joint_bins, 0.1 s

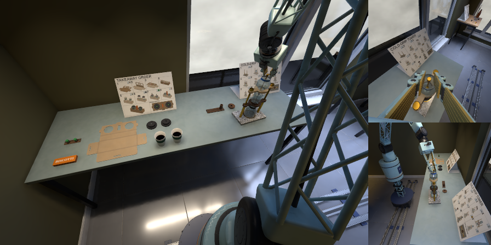R joints 28 29 116 87 -20 118, 726 -502 383, 33 -57 -76, -87 -50 0, 30. Torso joints 220. Base. Camera 56 191 847, 64 -16 -75, -24 -97 0

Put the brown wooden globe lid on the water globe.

126 123 130 136 127 121 44 128 128 128 128
